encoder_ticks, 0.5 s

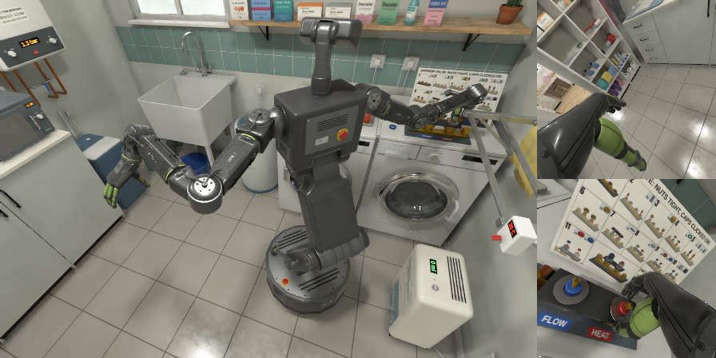R joints -10 58 105 48 24 -80 -44, 41 -857 952, 1 1 -100, 60 -80 0, 50, tips 15 12 125, 24 76 125, 6 77 126, -10 42 58, -21 41 53. L joints 100 134 -82 111 52 -98 72, 75 696 1085, 0 -1 -100, 24 -97 1, 96, tips 15 12 123, 21 -106 124, 4 -106 125, -13 -107 122, -28 -104 102. Torso joints 471. Base. Camera -689 468 1700, 68 -25 -68, -39 -92 -5
1930,2713,3243,2592,2318,1135,1551,50,15,12,125,24,76,125,6,77,126,-10,42,58,-21,41,53,3186,3568,1116,3305,2645,935,2869,96,15,12,123,21,-106,124,4,-106,125,-13,-107,122,-28,-104,102,471,0,0,2048

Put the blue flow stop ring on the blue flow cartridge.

1983,2674,3146,2805,2304,1007,1689,70,15,5,125,24,88,125,6,89,126,-10,40,64,-22,40,58,3186,3567,1116,3305,2645,935,2870,96,15,12,123,21,-106,124,4,-106,125,-13,-107,122,-28,-104,102,471,0,0,2048
